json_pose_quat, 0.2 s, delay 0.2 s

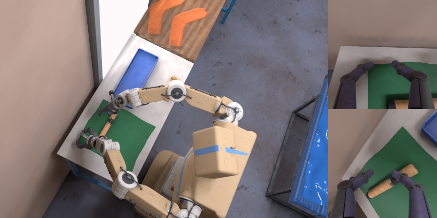R 614 -61 71, 37 24 -90, -64 -64 -43, 40, tips 0 -28 146, 0 28 147. L 663 108 48, 67 -8 -73, 2 -99 13, 40, tips 0 29 146, 0 -28 147. Base. Camera 282 463 1771, 3 -39 -92, -89 -44 15
{"right": {"position": [0.614, -0.061, 0.071], "rotation": [0.187, -0.897, 0.381, -0.124], "gripper": 0.040, "thumb": [0.000, -0.028, 0.146], "index": [0.000, 0.028, 0.147]}, "left": {"position": [0.663, 0.108, 0.048], "rotation": [0.059, 0.931, 0.035, 0.359], "gripper": 0.040, "thumb": [0.000, 0.029, 0.146], "index": [0.000, -0.028, 0.147]}, "base": [0.000, 0.000, 0.000]}

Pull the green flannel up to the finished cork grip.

{"right": {"position": [0.645, -0.097, 0.058], "rotation": [0.115, -0.942, 0.160, -0.272]}, "left": {"position": [0.663, 0.108, 0.049], "thumb": [0.000, 0.028, 0.146], "index": [0.000, -0.029, 0.146]}}
